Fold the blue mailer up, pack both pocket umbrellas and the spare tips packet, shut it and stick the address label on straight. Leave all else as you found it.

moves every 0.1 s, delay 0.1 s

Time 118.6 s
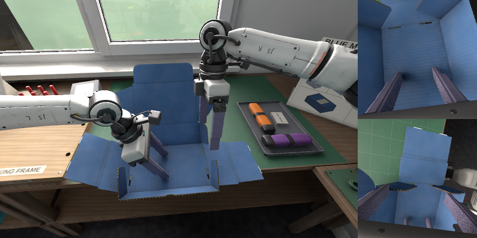C543 R521592331501597477507477403128e581533304 L488615319541591503507500400070e394536286 E495543

R502504477
R502509478502500500500
R503516481511500501500
R502517485512500501479
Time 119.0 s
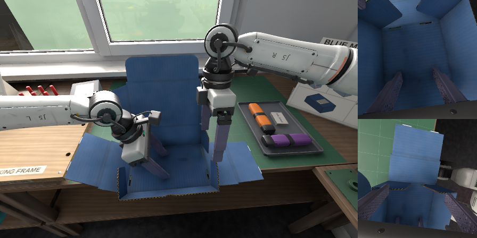C543 R522593322501598482507482402127e588533301 L488615319541591503507500400070e394536286 E495543

R501512492505500501500
R500508500499500500462
R499509503498500500500
R499510504499500500463
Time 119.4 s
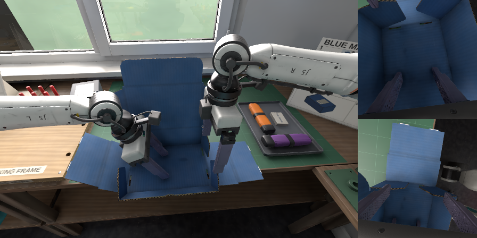C543 R522596319500600493507493401111e593534299 L488615319541591503507500400070e394536287 E495543

R499509505500500500500
R499508505501500500485
R498510506502500500500
R498509505503500500500
